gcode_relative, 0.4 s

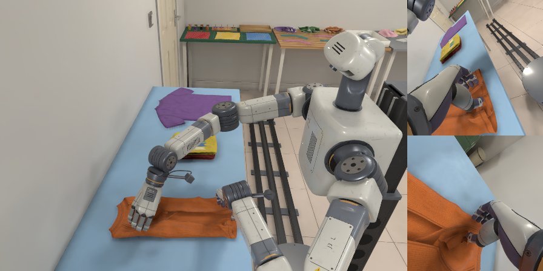R 655 152 46, 31 -11 -95, 10 99 -9, 36, tips 15 21 124, 21 73 125, 4 73 125, -13 73 122, -28 75 109. L 368 84 40, 1 -5 -100, -13 99 -5, 36, tips 15 -21 124, 21 -73 125, 4 -73 125, -13 -73 122, -28 -75 109. Base. Camera 426 797 816, 5 -83 -55, -100 -6 1

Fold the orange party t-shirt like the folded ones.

T1 G91 G1 X-7.8 Y-4.7 Z19.9 A4.0 B3.8 C-7.7 S43.9
T1 M100 (thumb) -0.1 -2.9 0.0
T1 M100 (index) 0.0 2.5 0.0
T1 M100 (middle) 0.0 2.4 0.0
T1 M100 (ring) 0.0 4.2 0.0
T1 M100 (little) -0.1 2.9 0.0
T2 G91 G1 X2.4 Y7.5 Z17.3 A1.9 B0.2 C4.3 S43.8
T2 M100 (thumb) -0.1 4.0 -0.1
T2 M100 (index) 0.0 -3.2 0.0
T2 M100 (middle) -0.1 -3.3 0.0
T2 M100 (ring) 0.0 -2.7 0.0
T2 M100 (little) 0.0 -3.3 0.0
